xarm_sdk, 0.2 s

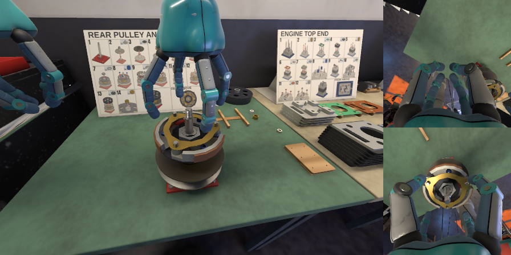R 350 -42 171, 0 0 -100, -98 -21 0, 101, tips 0 -57 123, 57 0 123, 0 58 123, -57 0 123. L 371 181 188, -1 -1 -100, 99 -13 0, 18, tips 0 15 123, 15 0 123, 0 -16 124, -15 0 123. Base. Head -9 38. Camera 162 -14 272, 78 -13 -62, -16 -99 0
right.set_servo_cartesian([350.2, -42.2, 170.5, 179.8, 0.1, -77.7])
right.set_gripper_position(682)
right.move_thumb(0.0, -57.0, 123.0)
right.move_index(56.7, 0.0, 123.2)
right.move_middle(0.0, 57.6, 122.9)
right.move_ring(-57.4, 0.0, 122.9)
left.set_servo_cartesian([371.1, 181.0, 187.6, -179.7, 0.5, 82.3])
left.set_gripper_position(122)
left.move_thumb(0.0, 15.5, 123.3)
left.move_index(15.1, 0.0, 123.0)
left.move_middle(0.0, -16.0, 123.7)
left.move_ring(-15.4, 0.0, 122.7)
base.move(0.0, 0.0, 0.0)
head.move(-9.3, 38.0)

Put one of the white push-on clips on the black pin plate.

right.set_servo_cartesian([349.8, -41.8, 177.5, 179.8, 0.1, -77.6])
right.move_thumb(0.0, -56.9, 123.0)
right.move_index(56.4, 0.0, 123.1)
right.move_middle(0.0, 57.7, 122.9)
right.move_ring(-57.7, 0.0, 122.8)
left.set_servo_cartesian([371.0, 180.9, 187.7, -179.8, 0.5, 82.3])
left.set_gripper_position(121)
left.move_thumb(0.0, 14.8, 123.3)
left.move_index(14.8, 0.0, 123.8)
left.move_middle(0.0, -16.1, 123.7)
left.move_ring(-15.8, 0.0, 122.4)
